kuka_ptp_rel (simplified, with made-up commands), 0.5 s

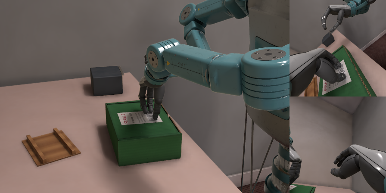R joints 54 67 -105 136 102 86 -41, 429 -213 169, 90 34 -27, 38 -31 87, 16, tips 16 32 124, 21 62 125, 4 63 125. L joints 90 20 -91 92 88 -49 -12, 477 -47 88, 0 0 -100, -14 99 0, 26, tips 16 -26 125, 21 -67 125, 4 -67 125. Torso joints 258. Base. Camera 733 835 525, -24 -89 -39, -97 26 0

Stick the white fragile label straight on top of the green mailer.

R: PTP_REL {A1 -0.02, A2 0.00, A3 -0.03, A4 0.06, A5 -0.06, A6 0.04, A7 -0.06}
L: PTP_REL {A1 1.28, A2 0.80, A3 0.58, A4 3.08, A5 -0.63, A6 -1.03, A7 2.90}
L: SET_thumb({thumb_x -1.1, thumb_y 0.0, thumb_z 0.0})
